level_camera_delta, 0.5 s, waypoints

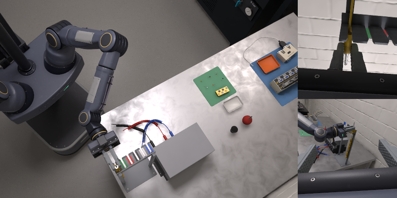R -542 956 210, 100 7 -3, -1 -30 -95, 110. L -74 1082 139, 50 -18 -84, 86 0 51, 12. Base. Camera 1444, 4 94 35, 100 -4 0

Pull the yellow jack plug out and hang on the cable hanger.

R500500500500500500500 L500501500500500500488 B500500500
